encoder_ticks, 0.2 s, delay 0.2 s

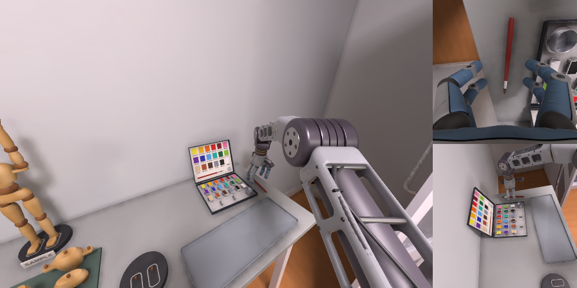R joints -17 56 57 0 66 -119, 1028 210 35, 1 0 -100, -71 70 -1, 74, tips 18 -46 147, 18 43 147, -18 43 147, -18 -43 147. Torso joints 244. Base. Head 18 24. Camera 337 219 522, 87 29 -40, 31 -95 0
1860,2686,2699,2047,2798,698,74,18,-46,147,18,43,147,-18,43,147,-18,-43,147,244,0,0,2048,2255,2317

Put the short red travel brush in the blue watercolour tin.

1853,2680,2715,2047,2789,704,61,18,-40,145,18,39,144,-18,39,144,-18,-39,144,244,0,0,2048,2255,2317
